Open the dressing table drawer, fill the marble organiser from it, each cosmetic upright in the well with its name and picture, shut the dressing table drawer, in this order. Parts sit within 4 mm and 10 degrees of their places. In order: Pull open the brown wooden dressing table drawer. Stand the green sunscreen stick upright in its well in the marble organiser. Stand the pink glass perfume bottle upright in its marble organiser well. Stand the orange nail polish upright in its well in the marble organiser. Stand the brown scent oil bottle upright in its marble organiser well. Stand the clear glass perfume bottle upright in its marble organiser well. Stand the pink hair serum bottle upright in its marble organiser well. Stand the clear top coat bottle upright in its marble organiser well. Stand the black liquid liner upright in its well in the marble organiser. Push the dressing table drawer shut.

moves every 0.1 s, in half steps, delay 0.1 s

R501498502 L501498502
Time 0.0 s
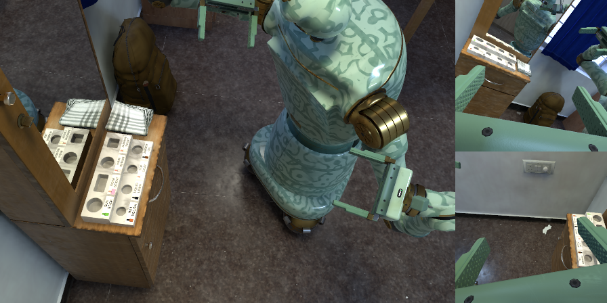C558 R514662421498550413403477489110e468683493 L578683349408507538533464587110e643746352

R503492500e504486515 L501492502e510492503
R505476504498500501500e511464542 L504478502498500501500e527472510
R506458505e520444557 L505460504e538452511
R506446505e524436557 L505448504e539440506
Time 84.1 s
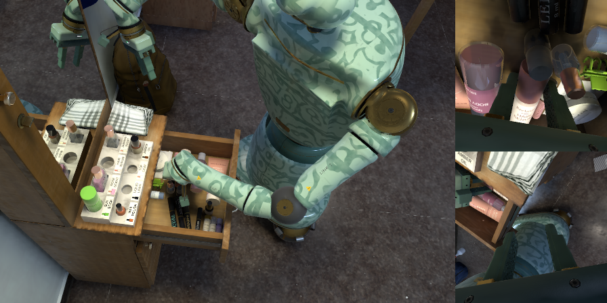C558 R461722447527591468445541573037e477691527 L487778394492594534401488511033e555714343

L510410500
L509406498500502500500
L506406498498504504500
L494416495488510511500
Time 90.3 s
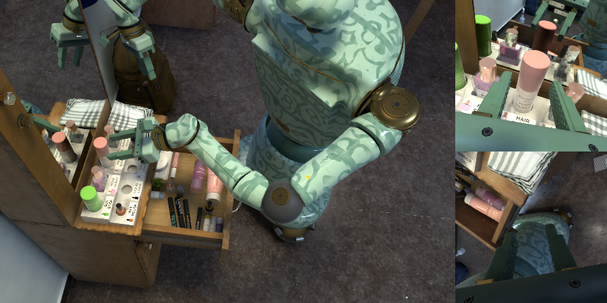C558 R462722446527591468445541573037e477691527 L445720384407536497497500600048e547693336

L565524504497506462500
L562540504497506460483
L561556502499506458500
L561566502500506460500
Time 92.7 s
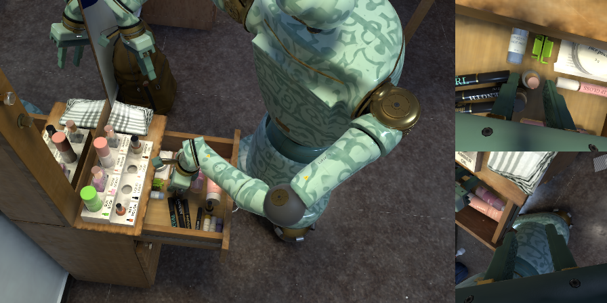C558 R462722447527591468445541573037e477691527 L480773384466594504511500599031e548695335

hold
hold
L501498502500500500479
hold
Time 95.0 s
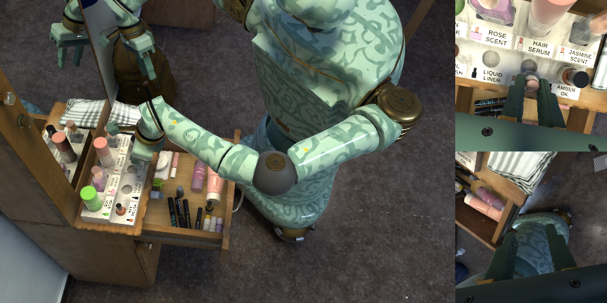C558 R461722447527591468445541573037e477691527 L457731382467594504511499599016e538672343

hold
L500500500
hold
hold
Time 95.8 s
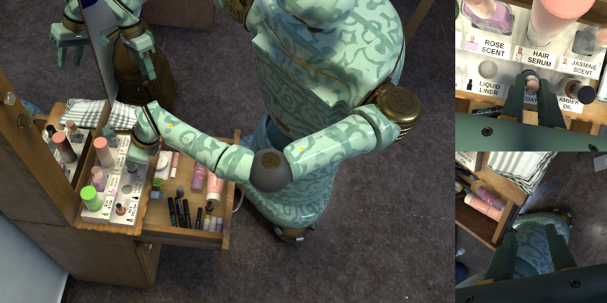C558 R462722447527591468445541573037e477691527 L455735382465594504511500599016e537675345

L502512499
L502512499
L501508502
hold
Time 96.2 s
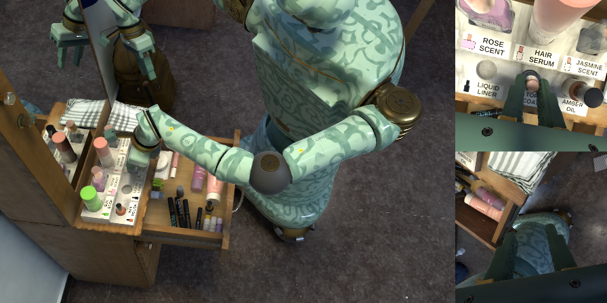C558 R462722447527591468445541573037e477691527 L455738382465593504511500599016e537677345

hold
hold
L500506500
L500512500
hold
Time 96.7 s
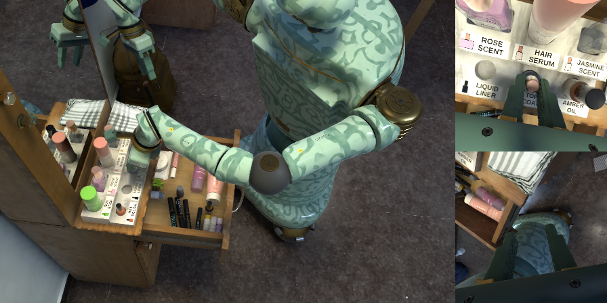C558 R462722447527591468445541573037e477691527 L455739382465593504511500599016e537678345

L503504500500500500514
hold
hold
hold
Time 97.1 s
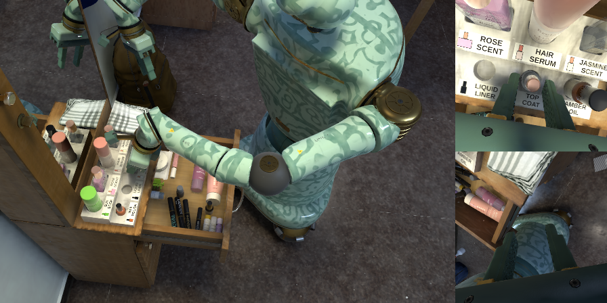C558 R462722447527591468445541573037e477691527 L455740382464593504511500599030e537678345

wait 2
L516476498
L536458495
L568476484e535470437
L593514478500500500490
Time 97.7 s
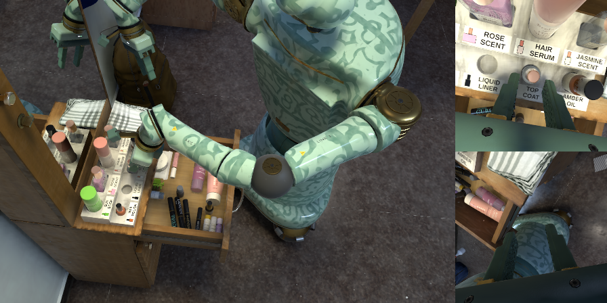C558 R461722447527591468445541573037e477691527 L458736382464593504511500599030e539676342

L606536471
L609542472500500497500
L610542473
L610542473
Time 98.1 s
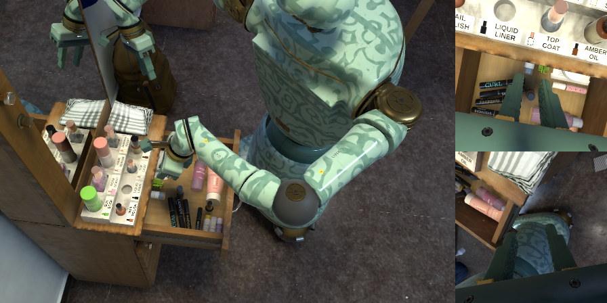C558 R462722446527591468445541573037e477691527 L478741376464593504511500599020e550675326

L610542473
L610544473
L610544473
L601546475
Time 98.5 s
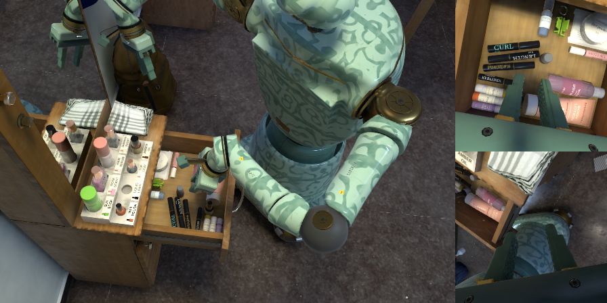C558 R462722447527591468445541573037e477691527 L500750371465593504511500599020e565680315

L567550483500500497500
L528550491
L508532497
hold
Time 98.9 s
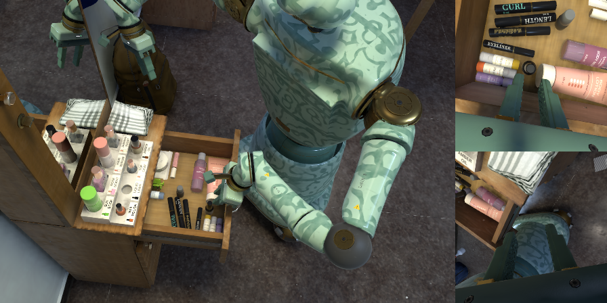C558 R462722447527591468445541573037e477691527 L514760367465594504511500599020e576686310

hold
hold
L491516502
L484534502497498500500
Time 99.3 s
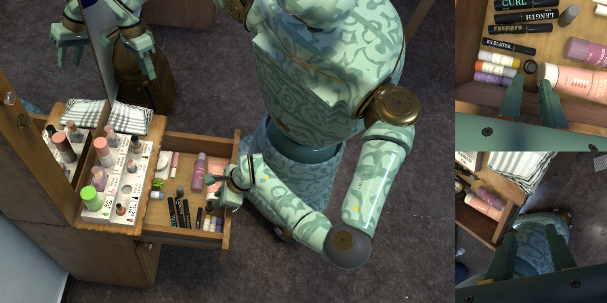C558 R462722447527591468445541573037e477691527 L515761367466594504511500599020e576687311

L484540502
L487536502
L488530501
L491528502
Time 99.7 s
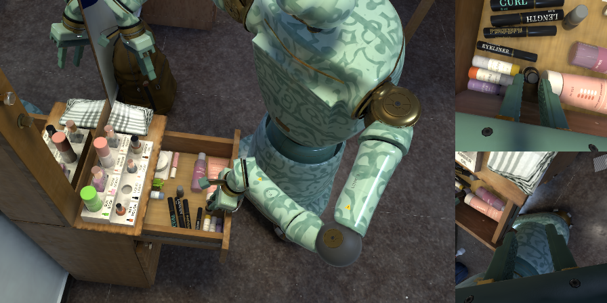C558 R462722447527591468445541573037e477691527 L512769367466594503510501599020e573692313

L494516499
hold
L500498500
hold
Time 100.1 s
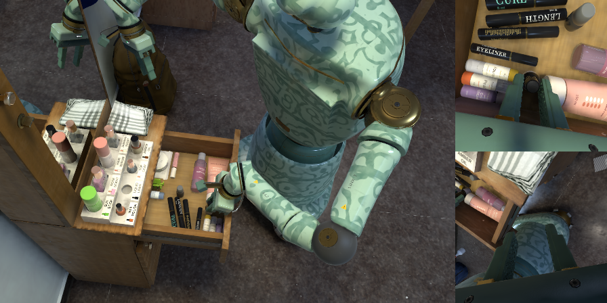C558 R462722447527591468445541573037e477691527 L510773367466594503510501599020e573694315

L500498500500502500490
hold
L500500500500500500500
L501500502
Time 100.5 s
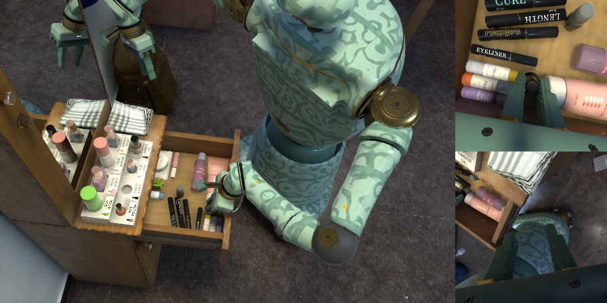C558 R462722447527591468445541573037e477691527 L510772367466594503511501599015e573694315

L501500502500500500494
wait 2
L501472502
L498442501
L486420501
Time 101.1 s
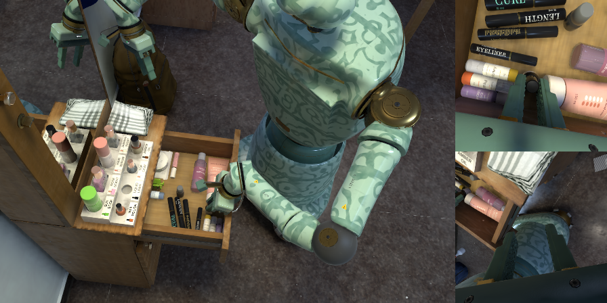C558 R462722446527591468445541573037e477691527 L510771368466594503511501599015e573693314

L470416500
L444422499
L422430498
L409436498
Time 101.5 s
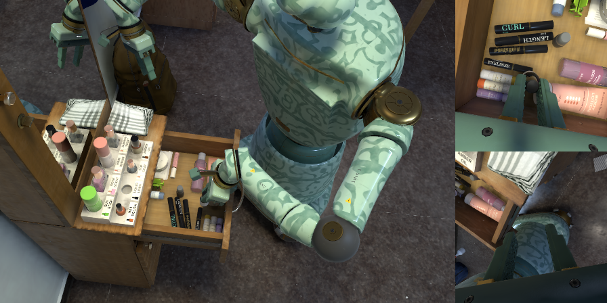C558 R462722447527591468445541573037e477691527 L504755367466594503511501599015e568682313

L409436498
L409434498
L409434498
L409438498
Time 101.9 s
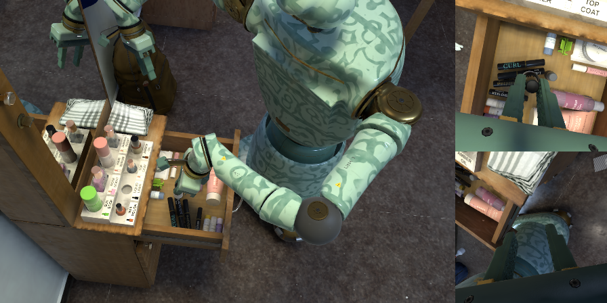C558 R462722446527591468445541573037e477691527 L485742367467594503511501599015e557674320

L407444499
L403456497
L403470497
L422496496
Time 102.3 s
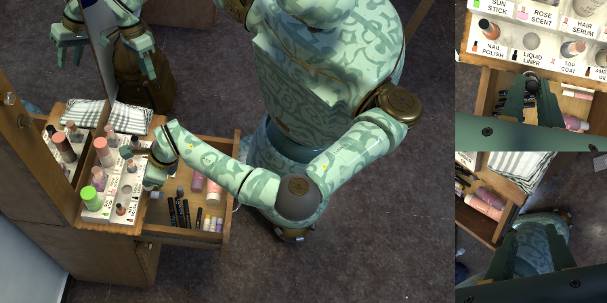C558 R462722447527591468445541573037e477691527 L465730367467594503511500599015e547670330

L448516496500498503500
L474516499
hold
hold
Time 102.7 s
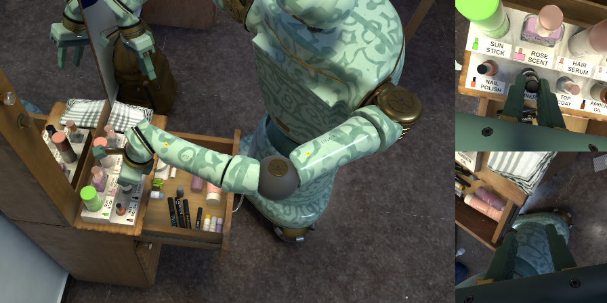C558 R461722446527591468445541573037e477691527 L453731366466594504510500599015e540673340

hold
L502502499
hold
hold
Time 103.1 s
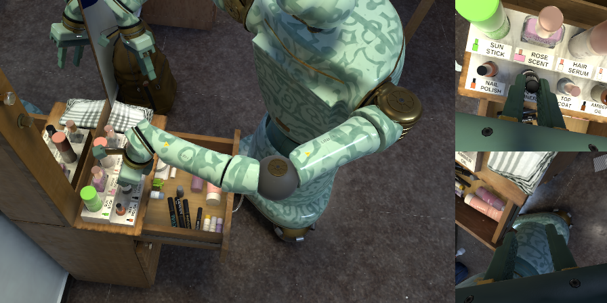C558 R462722447527591468445541573037e477691527 L453731366466594503510500599015e540673340

L502504499
L502512499501500502500
L502514499
L501512502
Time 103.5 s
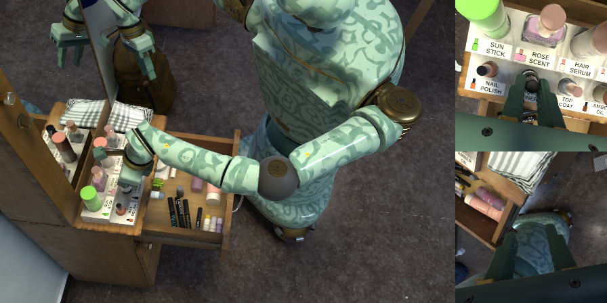C558 R462722447527591468445541573037e477691527 L453733366465594503510500599015e540674340

L500512500
L500512500498500501500
L502508499
hold
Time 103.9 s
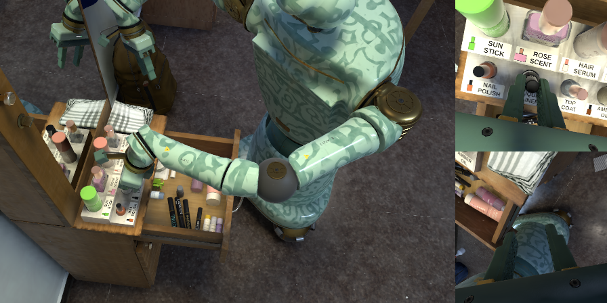C558 R462722447527591468445541573037e477691527 L452736366465594503510500599015e540676340

hold
L501498502
L501500502
L501506502
L500512500
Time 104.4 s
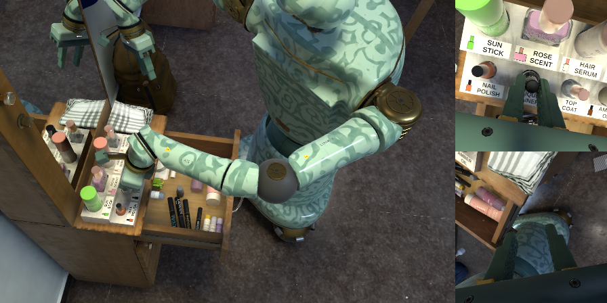C558 R462722447527591468445541573037e477691527 L453737366465594503510501599015e540676340

hold
L503502500500500500515
hold
hold
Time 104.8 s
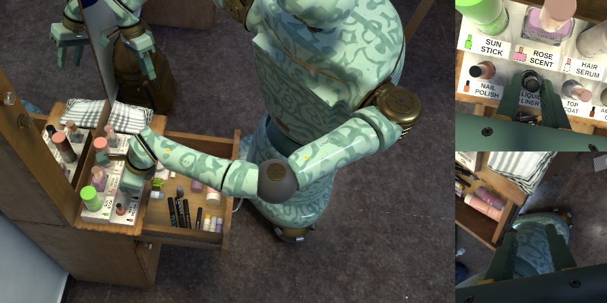C558 R462722447527591468445541573037e477691527 L453738366465594503510500599031e540677340

L500498500
hold
hold
hold
L510474500e506478485
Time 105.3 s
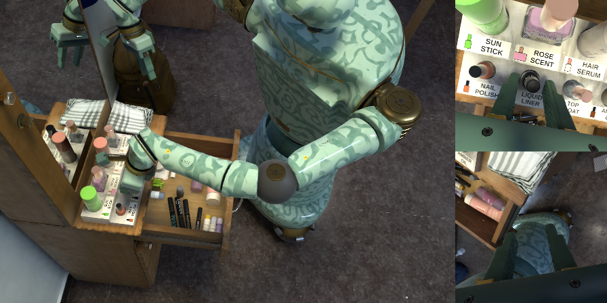C558 R462722447527591468445541573037e477691527 L453738366465594503510500599030e540677340

L526452498501500502500e516464468
L554466492505498504500e542472439
L581496492510496507500
L596520489513494510500
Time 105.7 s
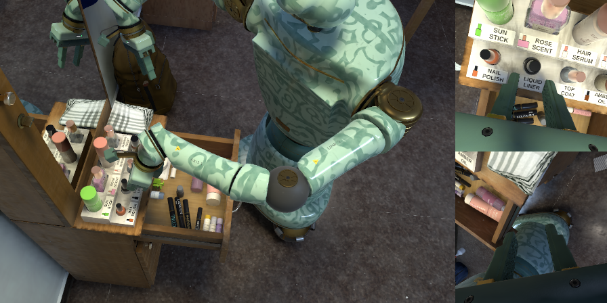C558 R462722447527591468445541573037e477691527 L460732365463593505509498600030e544672334

L599528489513494510483
L600532491513494510500
L601534492514494509500
L600534491514494509500
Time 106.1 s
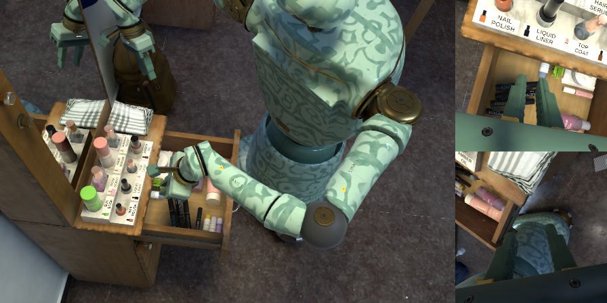C558 R462722447527591468445541573037e477691527 L480738363455589511505490599013e561676317

L602534489513494510500
L602534489513494510500
L602534489514494512500
L599532489513494510500
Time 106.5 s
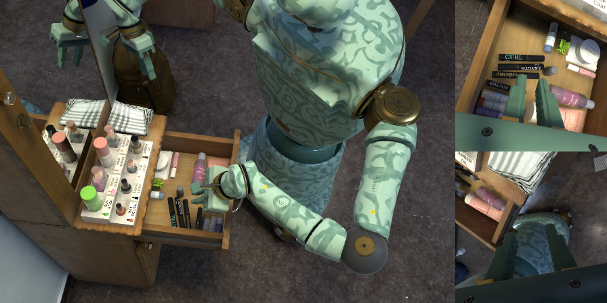C558 R462722447527591468445541573037e477691527 L501745360447583517501481598013e583683307

L599532489513494510500
L599532489513494510500
L599536489513494510500
L590548491512496509500
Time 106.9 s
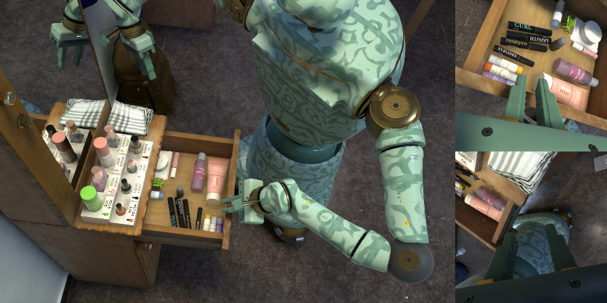C558 R462722446527591468445541573037e477691527 L522751358440577522499472596013e608690305

L576560491510496507500
L544568495506498505500
L512566499
L484546502501500502500
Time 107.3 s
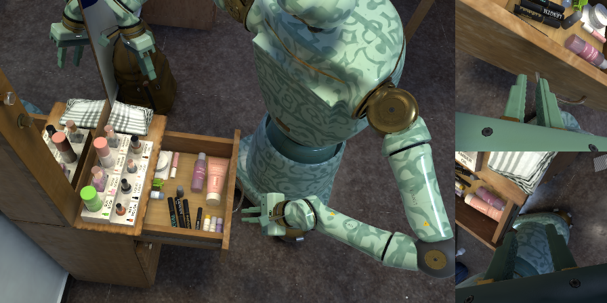C558 R462722447527591468445541573037e477691527 L534764357436572525498466594013e627693309

L474522502
L481506501
hold
hold
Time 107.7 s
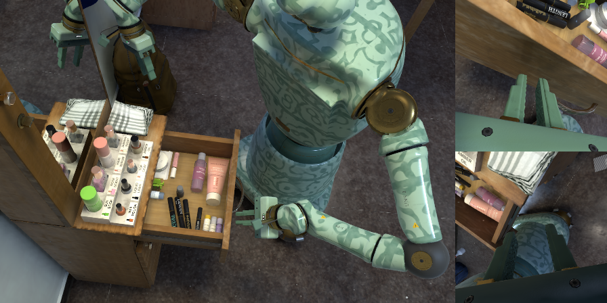C558 R462722446527591468445541573037e477691527 L530769357435572525498465594013e623698310

hold
L490500503
L478500504
L465498503
L458498504
